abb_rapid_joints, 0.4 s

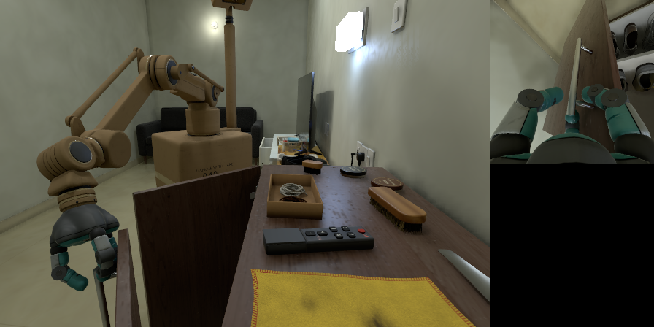R joints 49 80 122 26 71 -129, 631 -554 722, 52 3 -85, 20 97 15, 33, tips 0 -25 119, 23 13 119, -25 14 117. Torso joints 28. Camera 1116 -592 1027, -77 59 -26, 61 79 -1
MoveAbsJ [48.9,79.9,122.3,25.5,71.2,-129.1], vmax, fine, tool0;
g_MoveTo 33.0;
Set_thumb [0.0,-25.1,118.9];
Set_index [23.2,13.4,118.8];
Set_middle [-25.0,14.4,116.8];
Set_torso [28.0];

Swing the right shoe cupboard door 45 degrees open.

MoveAbsJ [48.9,75.7,119.0,24.6,71.7,-128.9], vmax, fine, tool0;
g_MoveTo 34.7;
Set_thumb [0.0,-27.7,118.8];
Set_index [24.9,14.1,119.7];
Set_middle [-24.0,13.4,119.8];
